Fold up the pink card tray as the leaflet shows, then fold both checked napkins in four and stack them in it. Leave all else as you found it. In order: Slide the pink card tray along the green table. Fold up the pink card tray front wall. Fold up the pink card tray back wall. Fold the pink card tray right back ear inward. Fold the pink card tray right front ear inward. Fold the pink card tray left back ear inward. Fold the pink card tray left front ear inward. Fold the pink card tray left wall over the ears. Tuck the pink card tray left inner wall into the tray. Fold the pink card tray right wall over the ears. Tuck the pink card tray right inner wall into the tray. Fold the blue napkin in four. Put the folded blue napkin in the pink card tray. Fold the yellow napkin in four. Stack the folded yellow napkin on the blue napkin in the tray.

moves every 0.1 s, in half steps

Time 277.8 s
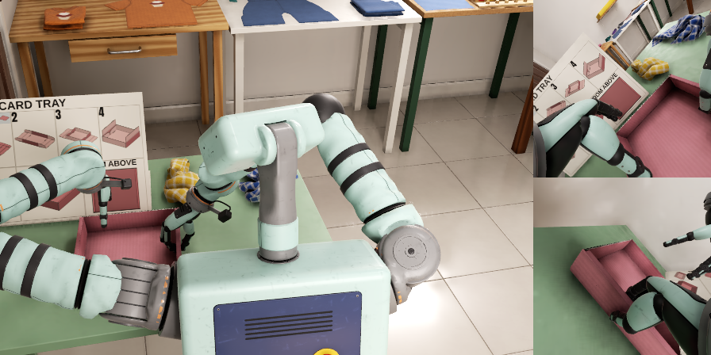C534 R458733524501600500403501477003t514533603i517549604m504549604e532641514 L419708525502600497516496401081t513510603i518412605m503411605e380661441

R490510487
R497510490
hold
hold
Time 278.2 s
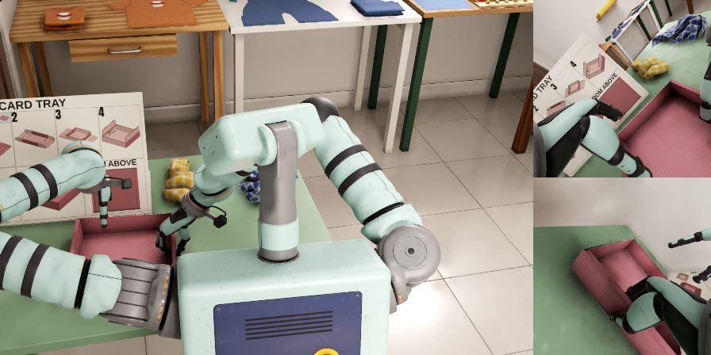C534 R456735522500600500403500477003t514533603i517549604m504549603e530642513 L419708525502600497516496401081t513510603i518412605m503411605e380661441

R502500498
hold
hold
R502498498
hold
hold
hold
R502496498
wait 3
Rt503527486m500491495
Rt501514494i500490496m500496498
Rt500500499i500501500m501500500
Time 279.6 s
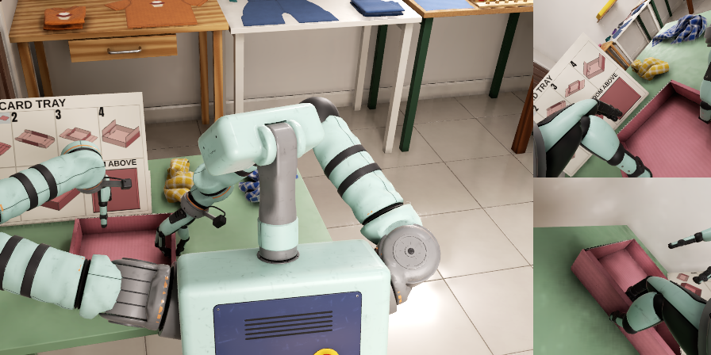C534 R456735522500600500403500477004t515533603i517549604m503548603e530642513 L419708525502600497516496401081t513510603i518412605m503411605e380661441

Rt500499500m500501500
Rt500499500i500502500m500502500
Rt500499500i500502500m500502500
Rt500498500i500503500m500503500
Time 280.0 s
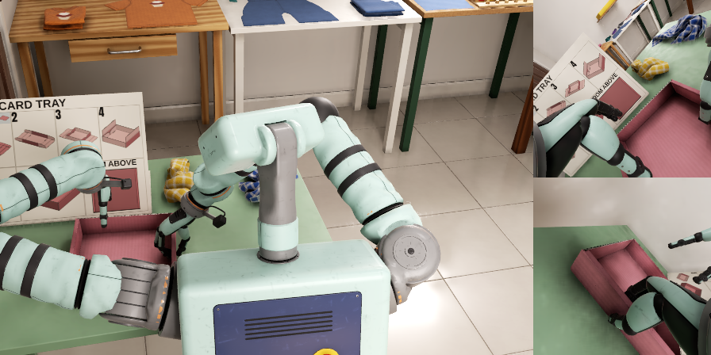C534 R456735522501600500403501477009t515530604i517552604m504551604e530642513 L419708525502600497516496401081t513510603i518412605m503411605e380661441

Rt499488500i500510500m500510501
Rt499482501i500515501m500515502
Rt499483501i500515501m500515501
Ri500508501m500509501
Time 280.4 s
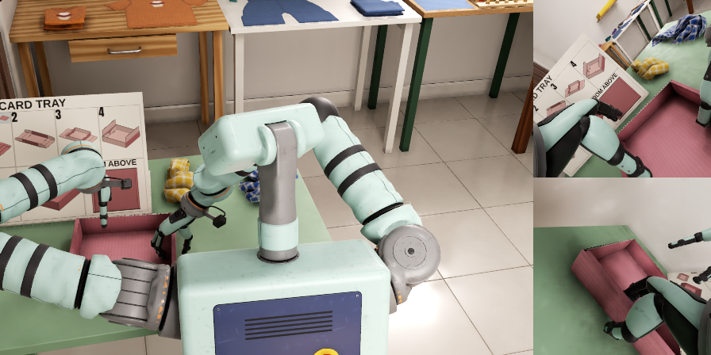C534 R456735522501600500403501477038t514515604i517566605m504565605e530642513 L419708525502600497516496401081t513510603i518412605m503411605e380661441

Rt499495500m500504500
hold
hold
hold
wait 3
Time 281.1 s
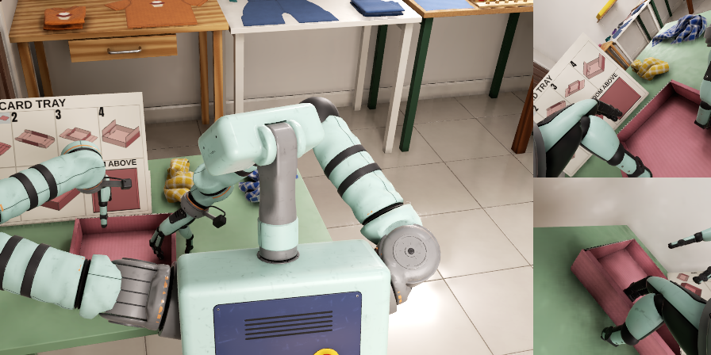C534 R456735522501600500403501477046t513510604i517569606m504569605e530642513 L419708525502600497516496401081t513510603i518412605m503411605e380661441

R506462499t500504500i500497500m500497500 Lt500497501i500504501m500503500
R508426501t500506500i500491500m500491500e510452472 Lt500492501i500509501m500509500
R511424505501504504500i500489500m500490500e517454475 Lt500489501i500511500m500512500
R512436511501508510500t500505500i500494500m500495500e529468494 Lt500488500m500512500
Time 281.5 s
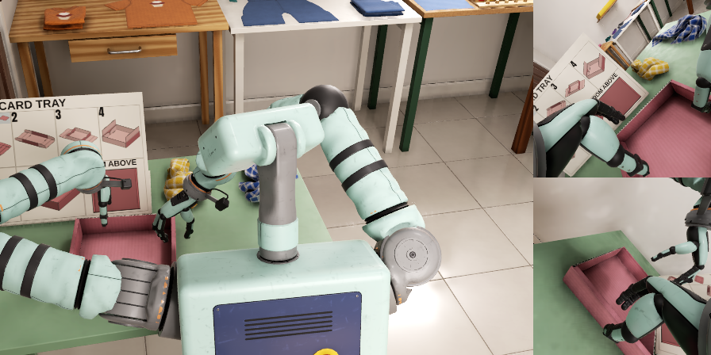C534 R457722523498600500402498479032t513515604i517560606m504560605e532633509 L419708525502600497516496401066t513501605i517424607m503421605e380661441

R515456522502512518500t500504500i500496500m500496500e547486518 Lt500489500m500512500
R521474531501516522500t500504500 L504498501502500502500t500489500i500505499m500512500
R525482537501520522500t500501500m500499500 L519498503509498505500t500487500i500511500m500512500
R528480541503522522500t500505499i500496499m500498499 L533498506517498506500t500489500i500512500m500512500
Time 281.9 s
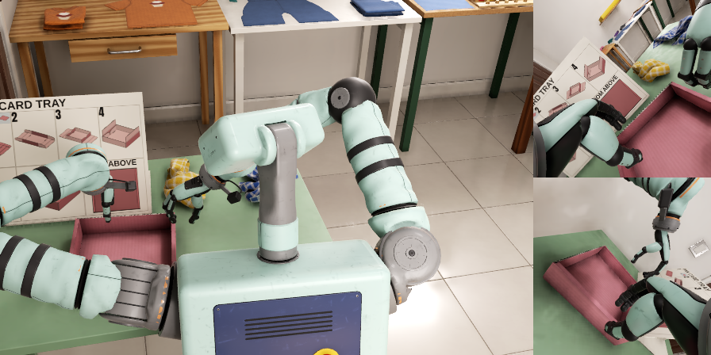C534 R461716531482598504402483492027t513519604i517557606m504558605e546632515 L422708526500600501517501401041t513487605i517433605m503435605e380662442

R532482544505524522500t500502500i500500499m499500500 L546498512519498505500t500490500i500512500m500512500
R537484547505524520500 L553500521515498504500t500490500i500511500m500505500
R538484553504524518500m500501500 L558500528510498503500t500497500i500505500m500505500
R538486555504526516500e571546533 L560500528510498503500t500496500i500505500
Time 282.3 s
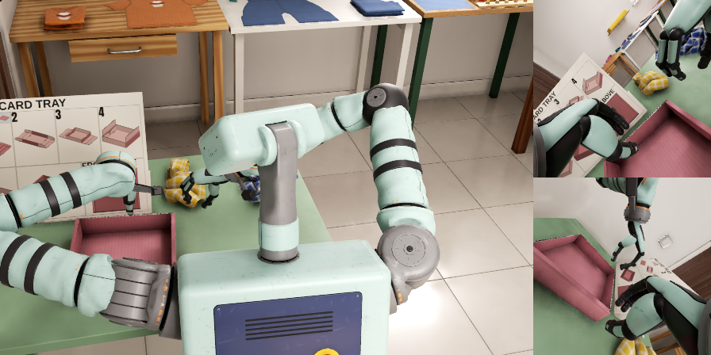C534 R468712543470595512406468510025t513520604i517557605m503558605e563639523 L433709532498599512518512402022t513478605i517443606m503444605e380672455

R540488557504528514500e571550529 L562500528510498503500t500497499i500503499m500502499
R542488559504528512500e566552523 L564500527510496503500t501488497i500508498m500504499
R543490561501530510500e557550518 L562500528510496503500t500498500i500502500m500501500
R543494563501530508500 L560502528510498503500t500494498i500504499m500502499
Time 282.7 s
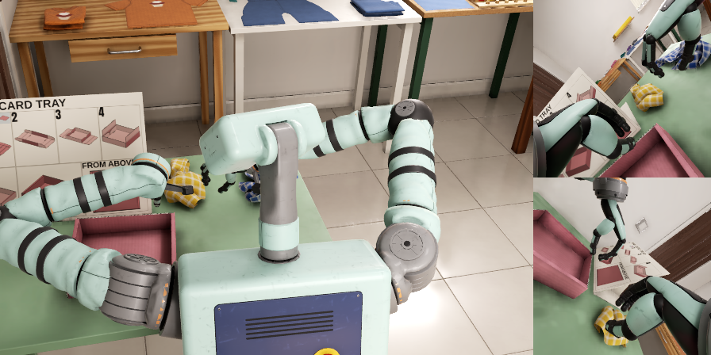C534 R477710557466592521413461530025t513520605i517558605m503558605e578649528 L447709539495598520520520404011t513472604i517449605m503447605e385681473

R545496564501530506500 L559506530512498502500t499504501i500497501m500498500
R545498564501532504500 L559508530512498502500
R545502564498532502500 L559506530510498503500m500498501
R547506564498530500500 L558508528510500503500
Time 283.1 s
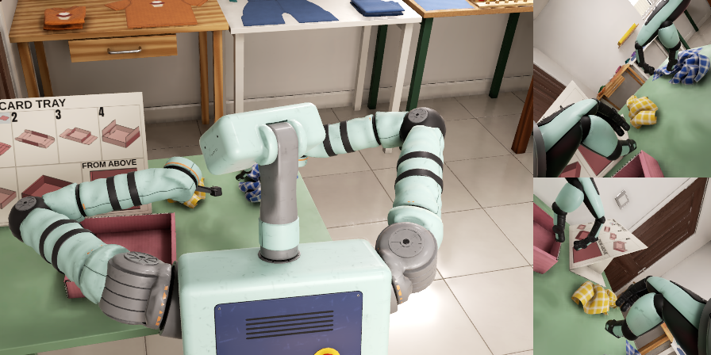C534 R488711572470591528424459551025t513520605i517558605m503558605e585654529 L460712546493596528521528406016t512475604i517446605m503446605e395687489

R547506562496530499500 L559508530510500503500
R547508560494532497500 L559506530510498503500
R549510560493530495500 L558506528512498500500
R548512558491530493500 L558510528512498500500
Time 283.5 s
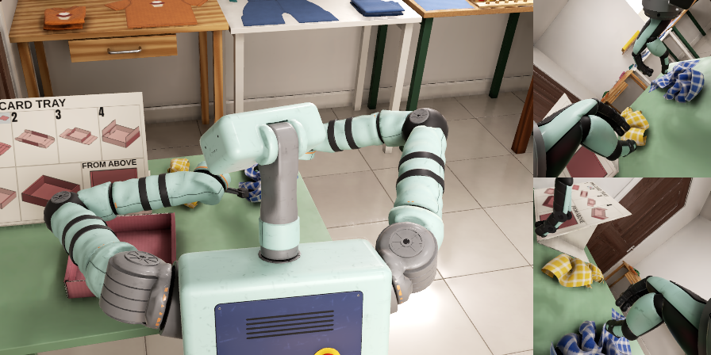C534 R499714586479594528437465569025t513520605i517558605m503558605e586654528 L473714554491593535522536409017t512475604i517446605m503445605e408692500

R548514556489530493500 L558512526510498503500
R550516554489528493500 L558514524508500503500
R552518551487526492500 L558516524508500501500
R549520550484526490500 L556518525510500501500
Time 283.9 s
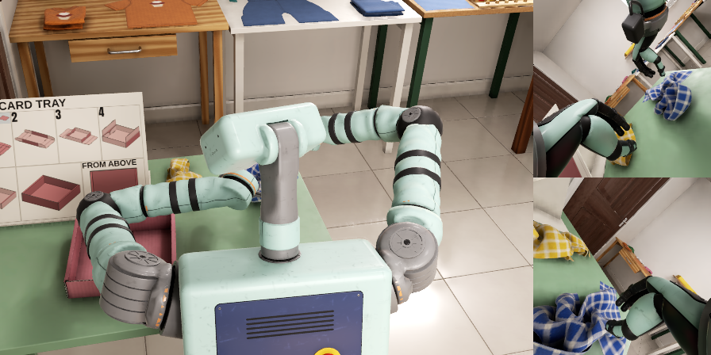C534 R511719599489597521452476584025t513520605i517558605m503558605e583653529 L486718560489591541522542412017t512475604i517446605m503445605e421697507

R549522546483524490500 L556518525510500503500e556510523
R548524542481522493500 L556518525510500503500e557504520
R548524540481522493500 L558516524510500501500e557506516
R547522536481520493500 L554514523508500501500e554506513
